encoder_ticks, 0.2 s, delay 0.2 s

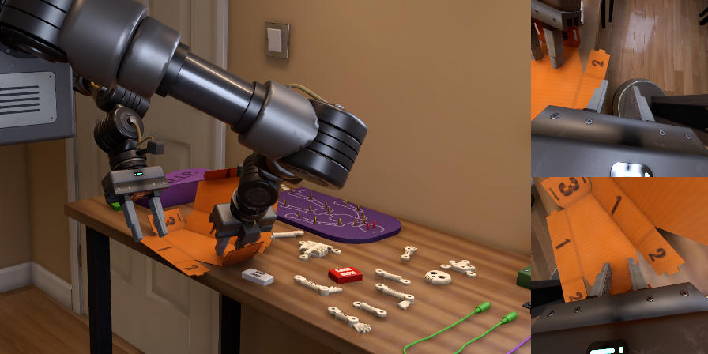R joints 61 34 -93 100 -38 -13 -119, 481 -74 817, 12 58 -80, 98 -20 0, 30. L joints 64 23 -100 120 -42 -27 -104, 333 -27 863, -3 -61 -79, -100 2 2, 40. Torso joints 789. Base. Camera -293 -1142 1328, 60 75 -27, 79 -62 3
2738,2436,993,3184,1614,1903,698,30,2778,2308,908,3414,1573,1743,861,40,789,0,0,2048

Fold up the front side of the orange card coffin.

2728,2430,989,3166,1621,1904,687,30,2770,2281,892,3376,1566,1736,831,40,788,0,0,2048
